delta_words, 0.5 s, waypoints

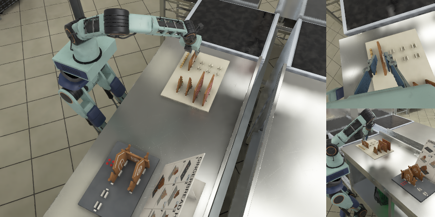R 167 981 1074, 21 86 46, 91 0 -42, 28. Base. Camera 1092, 0 82 57, 100 0 0

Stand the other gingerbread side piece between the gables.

R right 9 down 36 away 19 tipaway 0 B500500500
